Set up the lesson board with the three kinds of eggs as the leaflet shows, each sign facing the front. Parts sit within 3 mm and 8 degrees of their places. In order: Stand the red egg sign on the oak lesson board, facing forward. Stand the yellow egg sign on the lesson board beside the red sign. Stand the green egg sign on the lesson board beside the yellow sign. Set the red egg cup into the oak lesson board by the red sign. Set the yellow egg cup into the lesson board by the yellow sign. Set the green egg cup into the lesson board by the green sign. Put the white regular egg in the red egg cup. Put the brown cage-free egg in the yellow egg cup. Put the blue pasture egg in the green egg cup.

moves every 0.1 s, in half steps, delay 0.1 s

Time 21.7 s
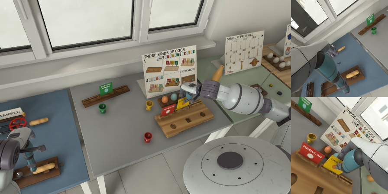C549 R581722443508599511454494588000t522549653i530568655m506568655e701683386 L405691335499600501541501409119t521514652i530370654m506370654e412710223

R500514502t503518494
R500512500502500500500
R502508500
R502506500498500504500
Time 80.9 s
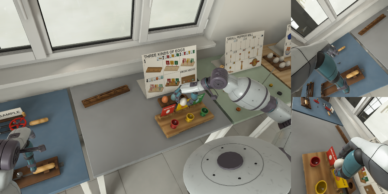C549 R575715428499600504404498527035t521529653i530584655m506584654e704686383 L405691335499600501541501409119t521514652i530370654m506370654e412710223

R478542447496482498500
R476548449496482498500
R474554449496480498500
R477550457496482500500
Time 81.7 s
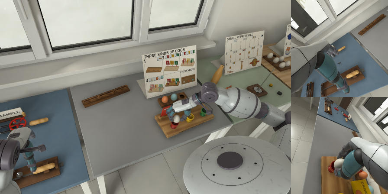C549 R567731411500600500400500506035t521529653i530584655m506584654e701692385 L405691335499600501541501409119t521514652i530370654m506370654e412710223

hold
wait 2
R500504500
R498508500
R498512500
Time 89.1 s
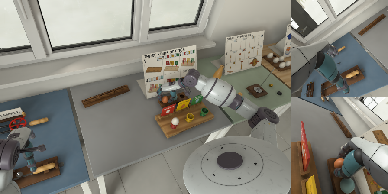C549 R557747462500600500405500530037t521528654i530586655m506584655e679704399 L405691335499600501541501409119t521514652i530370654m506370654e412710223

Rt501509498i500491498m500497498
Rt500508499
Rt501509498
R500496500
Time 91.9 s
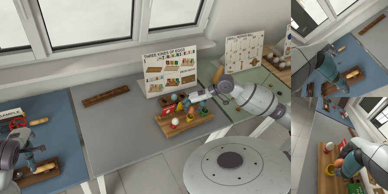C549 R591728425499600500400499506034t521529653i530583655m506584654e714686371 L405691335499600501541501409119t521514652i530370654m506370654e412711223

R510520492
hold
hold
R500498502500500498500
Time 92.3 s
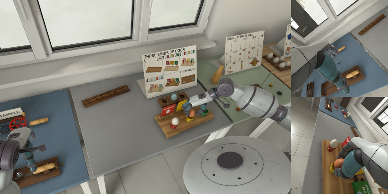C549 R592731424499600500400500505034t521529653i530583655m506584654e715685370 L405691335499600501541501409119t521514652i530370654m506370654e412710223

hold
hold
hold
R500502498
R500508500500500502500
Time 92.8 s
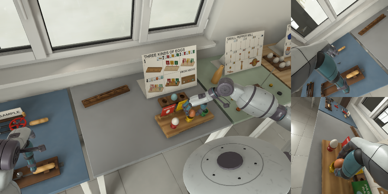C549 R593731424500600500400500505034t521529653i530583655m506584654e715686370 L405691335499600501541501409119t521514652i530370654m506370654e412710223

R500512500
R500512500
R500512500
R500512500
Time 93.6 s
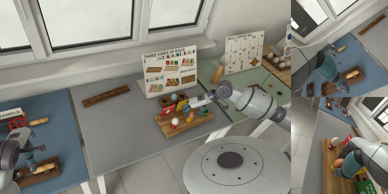C549 R592735424499600500400500505034t521529653i530583655m506584654e715686369 L405691335499600501541501409119t521514652i530370654m506370654e412710223

R500510500
R500500500
hold
hold
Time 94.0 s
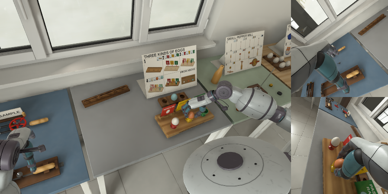C549 R592736424499600500400499505034t521529653i530583655m506584654e716686369 L405691335499600501541501409119t521514652i530370654m506370654e412711223

hold
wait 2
Rt502510498i500493498m500498500
Rt501504499i500497499m500499500
Rt500499500i500501500m500501500
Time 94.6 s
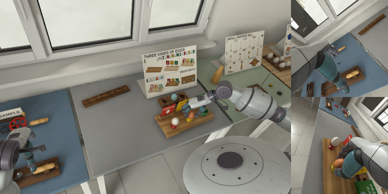C549 R592736424499600500400499505035t521529653i530583655m506584654e716686369 L405691335499600501541501409119t521514652i530370654m506370654e412710223

hold
Rt500499500i500501500
Ri500501500m500501500
Rt500498500i500503500m500503500
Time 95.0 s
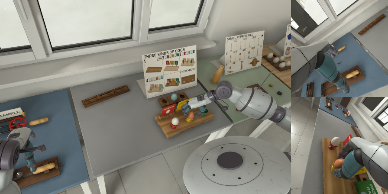C549 R592736424499600500400499505038t521527653i530585655m506585654e715686369 L405691335499600501541501409119t521514652i530370654m506370654e412710223

Rt500494500i500508500m500508500
Rt500492500i500511500m500510500
Rt500491500i500511500m500510501
Rt500495500
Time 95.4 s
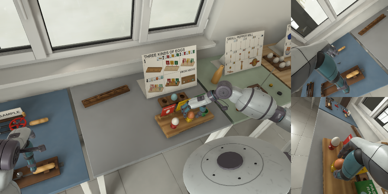C549 R592736424499600500400499505056t521519653i530596655m506595654e715686369 L405691335499600501541501409119t521514652i530370654m506370654e412710223

Ri500503500m500504500
hold
hold
R500498500
R502482500
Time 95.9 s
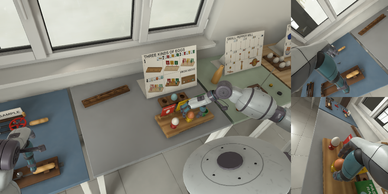C549 R592736424499600500400499505062t521517653i530599655m506599654e715686369 L405691335499600501541501409119t521514652i530370654m506370654e412710223

R502462500
R500450502500498502500
R498450504502496502500
R494452510
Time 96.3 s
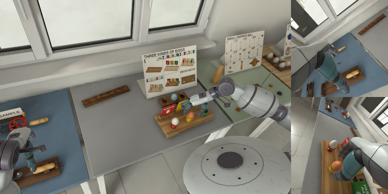C549 R592728424498600500400498504062t521517653i530599655m506599654e715685369 L405691335499600501541501409119t521514652i530370654m506370654e412710223

R493456516502498502500
R487460526502496502500
R485466534504496502500
R479470547504498502500
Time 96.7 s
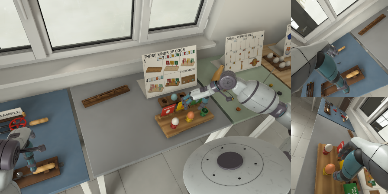C549 R590719430497600502400497501062t521517653i530599655m506599654e712687374 L405691335499600501541501409119t521514652i530370654m506370654e412710223

R476476557504500502500
R472482565e456516547
R470488569502498500500e452514550
R470496567
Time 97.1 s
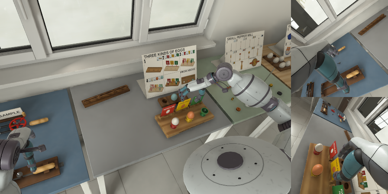C549 R585714442496600504400496501062t521517653i530599655m506599654e703690384 L405691335499600501541501409119t521514652i530370654m506370654e412710223

R472506561502500498500
R476514555502502498500
R478522551
R480538551500504498500
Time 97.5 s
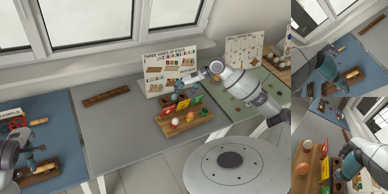C549 R579717454497600504400497501062t521517653i530599655m506599654e694694391 L405691335499600501541501409119t521514652i530370654m506370654e412710223

R478552553496504498500
R476566557496504496500
R476572555496504496500e459522525
R481560543496504498500
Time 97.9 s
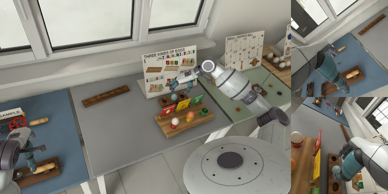C549 R575729465499600500400499503062t521517653i530599655m506599654e685699397 L405691335499600501541501409119t521514652i530370654m506370654e412710223

R489540530
R495518516500502500500
hold
hold
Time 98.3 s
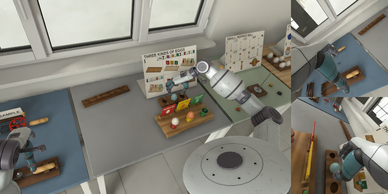C549 R573735469500600499400500505062t521517653i530599655m506599654e681701399 L405691335499600501541501409119t521514652i530370654m506370654e411710223

hold
R502516500t500504500i500497500m500497500
R502534500t500506500i500495500m500495500
R500550500t500506500i500495500
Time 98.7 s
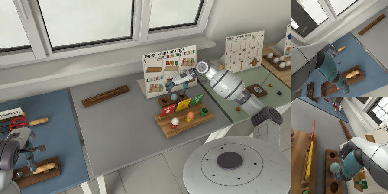C549 R573737469500600499400500505059t521519653i530597655m506598654e682701398 L405691335499600501541501409119t521514652i530370654m506370654e412710223

R500552500502500500500t500504500i500494500m500495500
R500544500t500504500i500494500m500496500
R500530500i500494500m500496500
R500514500t500504500i500494500m500496500
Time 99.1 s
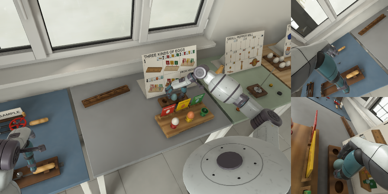C549 R573746469500600500400500505046t521524653i530590655m506592654e682705397 L405691335499600501541501409119t521514652i530370654m506370654e411711223

Rt500504500i500494500m500496500
Rt500504500i500494500m500496500
Rt500504500i500499500m500496501
Rt500499500m500496500
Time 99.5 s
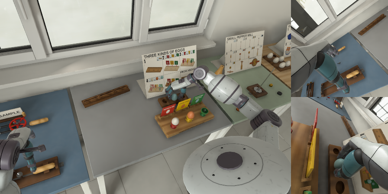C549 R573747469500600500400500505038t521528654i530585655m506586654e682706397 L405691335499600501541501409119t521514652i530370654m506370654e411710223

Rt500499500m500495500
Rt500503499i500495499m500499499
Rt501509498i500493498m500499499
Rt501512498i500492498m500499499
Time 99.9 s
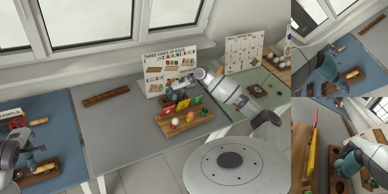C549 R573747469500600500400500505037t521527653i530584655m506584654e682706397 L405691335499600501541501409119t521514652i530370654m506370654e412710223

R500498500
R500482500t501510499
R500462500500500502500
R504448496502500504500e510476500
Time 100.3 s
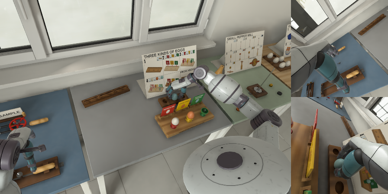C549 R573744469499600500400499505036t521529653i530584655m506584654e682705397 L405691335499600501541501409119t521514652i530370654m506370654e412710223

R512444492504500504500
R522438485504500504500
R529438481502498506500t501511498m500498500
R539434477502498506500
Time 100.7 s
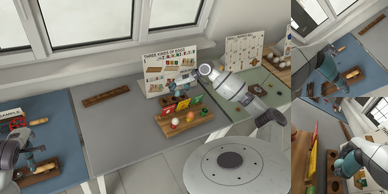C549 R577732466496600503400496505035t521529654i530584655m506584654e688700395 L405691335499600501541501409119t521514652i530370654m506370654e412711223

R547434470502498504500t501512497i499492498m500497499
R551434464502500504500t501513497i499491498
R553440462502500504500
R553450462
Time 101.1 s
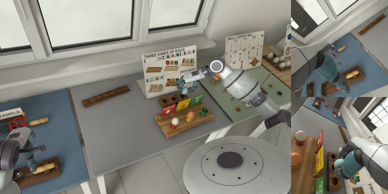C549 R587719460493600505400493504035t521529653i530584655m506584654e698694388 L405691335499600501541501409119t521514652i530370654m506370654e412711223

R551460460500498500500e547468460
R547472462e543466463
R543482465e539474463
R541492465498500498500
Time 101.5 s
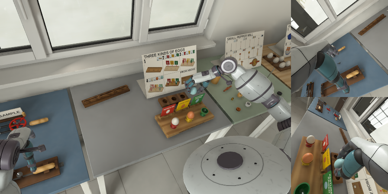C549 R595713453493600506400493503035t521529653i530584655m506584654e705689382 L405691335499600501541501409119t521514652i530370654m506370654e412711223

R539502467
R541516467496500496500
R541526469496500496500
R545538469496500496500
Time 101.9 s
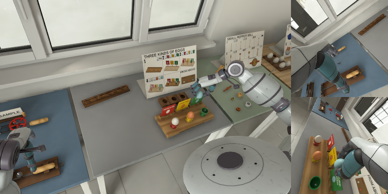C549 R605715445495600504400495504035t521529653i530584655m506584654e714685372 L405691335499600501541501409119t521514652i530370654m506370654e412711223

R547548468496500494500
R549558470494502494500
R547562474494502494500
R537552483
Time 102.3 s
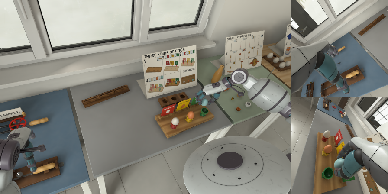C549 R615726439498600501400498505035t521529653i530584655m506584654e720680362 L405691335499600501541501409119t521514652i530370654m506370654e412711223

R526536489498500498500
R514518494498500498500
hold
R500500500
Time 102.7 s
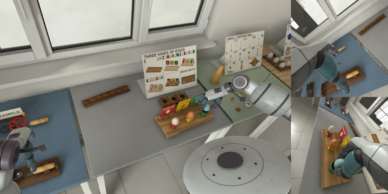C549 R618731438500600500400500505035t521529653i530584655m506584654e722679360 L405691335499600501541501409119t521514652i530370654m506370654e412711223

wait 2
R498502500
R498506500
R498510498
R498512498
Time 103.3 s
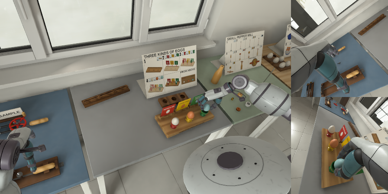C549 R618732438500600500400500505035t521529653i530584655m506584654e722679360 L405691335499600501541501409119t521514652i530370654m506370654e412710223

R498512500
R500512500
R500512500
R500512500
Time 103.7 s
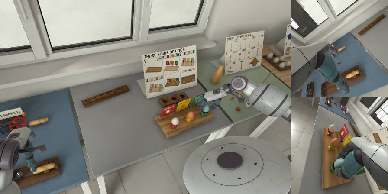C549 R618734437500600500400500505035t521529653i530584655m506584654e722679360 L405691335499600501541501409119t521514652i530370654m506370654e412710223

R500510500
R500510500
R500510500
R500510500
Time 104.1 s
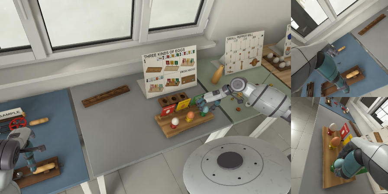C549 R618736437500600500400500505035t521529653i530584655m506584654e722679360 L405691335499600501541501409119t521514652i530370654m506370654e412710223

R500498502
R500498502
hold
hold
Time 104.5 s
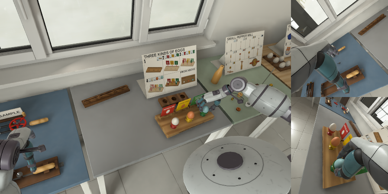C549 R618736438500600500400500505035t521529653i530584655m506584654e722679360 L405691335499600501541501409119t521514652i530370654m506370654e412711223

hold
hold
Rt501506499i500495499m500499500
Rt500500501i500499500m500499500
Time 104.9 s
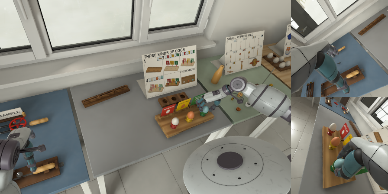C549 R618736437500600500400500505035t521529653i530584655m506584654e722679360 L405691335499600501541501409119t521514652i530370654m506370654e412710223

Rt500499500i500501500m500501500
hold
R500502500t500500499i500501500m500502500
Rt500499500i500501500m500502500
